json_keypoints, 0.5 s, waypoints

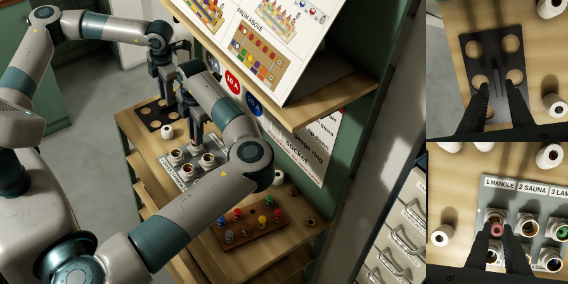R 569 113 72, -1 -1 -100, -5 -100 1, 21. L 598 325 54, 1 0 -100, -6 -100 0, 30. Base. Camera 54 -696 1202, 37 52 -77, 81 -59 -1
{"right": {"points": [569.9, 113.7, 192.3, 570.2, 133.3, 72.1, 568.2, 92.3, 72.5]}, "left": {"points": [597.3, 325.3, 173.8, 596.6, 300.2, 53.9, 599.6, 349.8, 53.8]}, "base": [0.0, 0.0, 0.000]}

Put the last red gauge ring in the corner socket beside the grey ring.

{"right": {"points": [571.6, 117.1, 190.1, 572.1, 126.8, 70.1, 571.1, 106.8, 70.1]}, "left": {"points": [597.3, 324.2, 174.2, 596.5, 299.3, 54.2, 599.5, 348.9, 54.1]}, "base": [0.1, 0.2, 0.001]}
